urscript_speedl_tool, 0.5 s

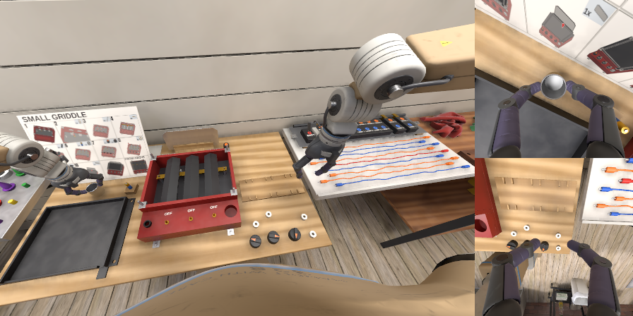R 222 405 273, 0 100 0, 99 0 16, 44, tips 0 -31 146, 0 30 146. L -586 569 314, -16 97 20, 78 0 62, 36, tips 0 26 145, 0 -27 146. Base. Camera 1456, 0 77 64, 100 0 0

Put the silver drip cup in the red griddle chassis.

speedl(in_tool([-0.001, 0.000, 0.000, 0.00, 0.00, 0.00]), a=5) # right
rq_move(165) # right
set_thumb([0.000, 0.000, 0.000]) # right
set_index([0.000, 0.000, 0.000]) # right
speedl(in_tool([0.048, 0.006, -0.210, 0.00, 0.00, 0.00]), a=5) # left
rq_move(212) # left
set_thumb([0.000, 0.000, 0.000]) # left
set_index([0.000, 0.000, 0.000]) # left
set_base([0.000, 0.000, 0.000])
